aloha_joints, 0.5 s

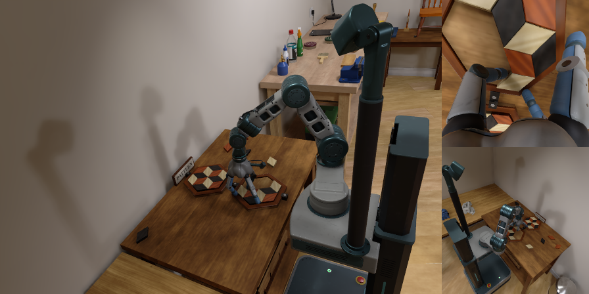R joints 79 -101 21 113 -3 42 -35, 433 -10 37, 4 6 -100, 51 86 7, 49, tips 0 -34 158, 118 0 143, 0 34 158, -114 0 146. Torso joints 550. Base. Camera -120 911 968, 47 -70 -54, -87 -47 -16
[1.381, -1.758, 0.373, 1.976, -0.060, 0.733, -0.616, 0.30, 0.000, -0.034, 0.158, 0.118, 0.000, 0.143, 0.000, 0.034, 0.158, -0.114, 0.000, 0.146, 0.550, 0.000, 0.000, 0.000]

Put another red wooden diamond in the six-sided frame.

[1.371, -1.639, 0.353, 1.891, -0.062, 0.842, -0.587, 0.39, 0.000, -0.041, 0.157, 0.124, 0.000, 0.138, 0.000, 0.040, 0.158, -0.123, 0.000, 0.139, 0.550, 0.000, 0.000, 0.000]
